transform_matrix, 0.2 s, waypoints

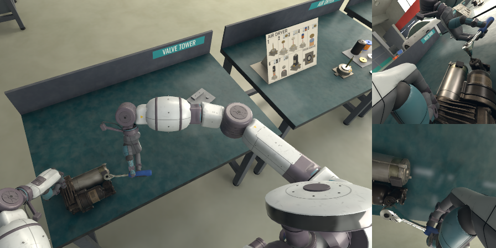R 685 268 127, -85 41 -33, 22 -28 -93, 12, tips 21 41 153, 34 71 154, 9 76 154. L 811 539 97, 12 -16 -98, -55 81 -20, 0, tips 30 -54 100, 25 -63 154, 8 -54 93. Base. Camera 209 401 1134, 45 -37 -81, -58 -81 5
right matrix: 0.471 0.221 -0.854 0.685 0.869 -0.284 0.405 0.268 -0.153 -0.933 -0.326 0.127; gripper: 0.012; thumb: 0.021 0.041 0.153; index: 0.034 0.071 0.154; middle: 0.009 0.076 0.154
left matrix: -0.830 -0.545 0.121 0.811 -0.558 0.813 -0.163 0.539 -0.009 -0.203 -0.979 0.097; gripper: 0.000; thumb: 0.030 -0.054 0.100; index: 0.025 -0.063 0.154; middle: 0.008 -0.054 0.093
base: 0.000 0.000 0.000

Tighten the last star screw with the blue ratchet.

right matrix: 0.704 0.120 -0.700 0.664 0.690 -0.346 0.636 0.287 -0.166 -0.931 -0.326 0.122; gripper: 0.000; thumb: 0.035 0.087 0.129; index: 0.032 0.058 0.149; middle: 0.007 0.047 0.137
left matrix: -0.831 -0.547 0.104 0.813 -0.557 0.818 -0.145 0.540 -0.006 -0.179 -0.984 0.075; index: 0.024 -0.068 0.155
